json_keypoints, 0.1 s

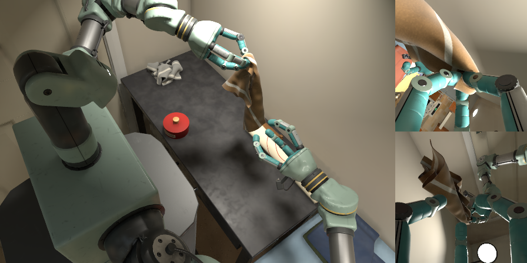R 450 -62 1122, -7 99 11, -64 -13 76, 45, tips 0 -31 147, 27 15 147, -26 15 147. L 456 69 1260, 55 -76 -34, 80 36 47, 0, tips 0 10 144, 6 -2 143, -8 -3 143. Base. Camera 36 -342 1732, 34 50 -80, 84 -55 2
{"right": {"points": [458.1, -181.2, 1108.8, 470.7, -58.1, 1097.1, 429.0, -66.3, 1146.2], "thumb": [0.0, -30.7, 146.6], "index": [26.6, 15.1, 146.7], "middle": [-26.2, 15.2, 146.7]}, "left": {"points": [390.4, 160.3, 1301.1, 464.3, 72.2, 1265.0, 447.8, 64.8, 1255.3], "thumb": [0.0, 10.1, 143.6], "index": [5.8, -2.3, 142.7], "middle": [-7.9, -2.8, 142.9]}, "base": [0.0, 0.0, 0.000]}

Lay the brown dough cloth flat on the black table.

{"right": {"points": [456.9, -164.4, 1098.5, 469.4, -41.1, 1108.0, 433.6, -58.4, 1159.2], "thumb": [0.0, -30.5, 146.7], "index": [25.5, 14.4, 146.7], "middle": [-27.2, 15.2, 146.7]}, "left": {"points": [390.5, 160.2, 1301.0, 466.4, 73.1, 1266.3, 445.8, 63.8, 1254.1], "thumb": [0.0, -4.7, 134.6], "index": [-11.4, 6.6, 130.0], "middle": [12.1, 6.9, 129.4]}}
